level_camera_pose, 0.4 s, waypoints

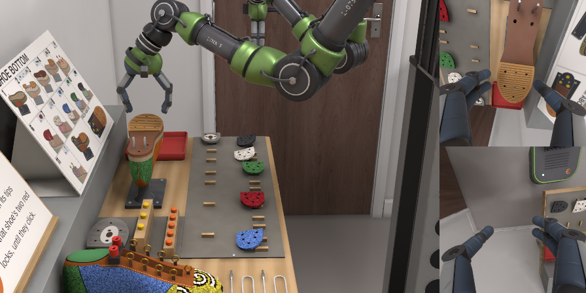R 111 466 1798, 0 100 0, -3 0 -100, 65, tips 0 -41 146, 12 40 146, -12 40 146. L -189 499 1349, 0 100 2, -100 0 -5, 70, tips 0 43 145, 12 -44 146, -12 -44 146. Base. Camera 710, -1 41 91, 100 1 0
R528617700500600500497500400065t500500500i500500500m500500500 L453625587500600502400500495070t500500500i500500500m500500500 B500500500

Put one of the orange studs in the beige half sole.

R528617699500600500497500400064 L464625559502600502402502481035t500480500i500519500m500519500
